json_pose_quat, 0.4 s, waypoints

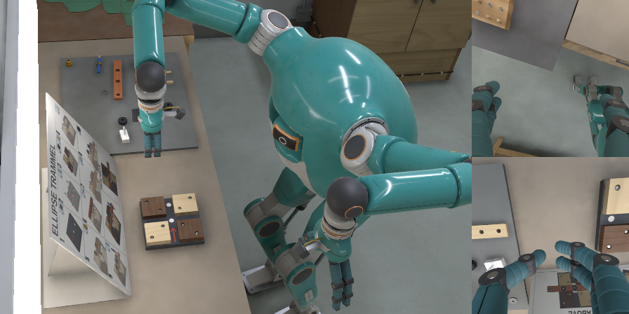R 486 -100 101, 0 1 -100, 28 96 0, 12, tips 0 -14 144, 12 14 145, -12 14 145. L 353 463 238, 0 0 -100, 0 -100 0, 126, tips 0 75 145, 12 -74 147, -12 -74 147. Base. Camera 930 986 1339, -37 -57 -73, -89 46 9
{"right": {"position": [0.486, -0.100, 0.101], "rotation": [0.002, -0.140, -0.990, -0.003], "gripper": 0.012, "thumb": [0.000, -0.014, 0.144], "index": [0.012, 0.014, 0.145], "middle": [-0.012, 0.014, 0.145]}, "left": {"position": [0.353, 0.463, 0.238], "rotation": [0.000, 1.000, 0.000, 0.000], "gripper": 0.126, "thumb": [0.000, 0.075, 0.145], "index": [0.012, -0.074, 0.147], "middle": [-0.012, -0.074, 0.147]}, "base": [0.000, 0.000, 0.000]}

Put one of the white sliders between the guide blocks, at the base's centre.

{"right": {"position": [0.510, -0.227, 0.108], "rotation": [0.001, -0.140, -0.990, 0.001], "gripper": 0.013, "thumb": [0.000, -0.016, 0.145], "index": [0.012, 0.015, 0.146], "middle": [-0.012, 0.015, 0.146]}}
